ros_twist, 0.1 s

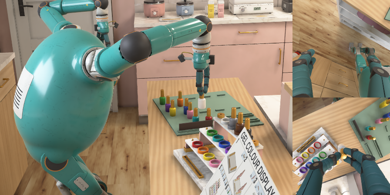R 356 -426 222, 4 5 -100, 68 73 6, 4, tips 0 -9 146, 12 13 147, -12 12 146. L 264 350 218, 0 0 -100, 0 -100 0, 126, tips 0 75 145, 12 -74 147, -12 -74 147. Base. Camera -430 -1718 750, 38 86 -34, 91 -42 -4

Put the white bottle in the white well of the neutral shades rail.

right_twist: {linear: {x: 0.085, y: -0.256, z: 0.108}, angular: {x: -0.05, y: 0.05, z: 0.25}}
right_gripper: {position: 0.000}
right_thumb: {thumb_x: 0.000, thumb_y: 0.000, thumb_z: 0.000}
right_index: {index_x: 0.000, index_y: 0.000, index_z: 0.000}
right_middle: {middle_x: 0.000, middle_y: 0.000, middle_z: 0.000}
left_twist: {linear: {x: 0.000, y: 0.000, z: 0.000}, angular: {x: 0.00, y: 0.00, z: 0.00}}
left_gripper: {position: 0.126}
left_thumb: {thumb_x: 0.000, thumb_y: 0.000, thumb_z: 0.000}
left_index: {index_x: 0.000, index_y: 0.000, index_z: 0.000}
left_middle: {middle_x: 0.000, middle_y: 0.000, middle_z: 0.000}
cmd_vel: {linear: {x: 0.000, y: 0.000}, angular: {z: 0.00}}
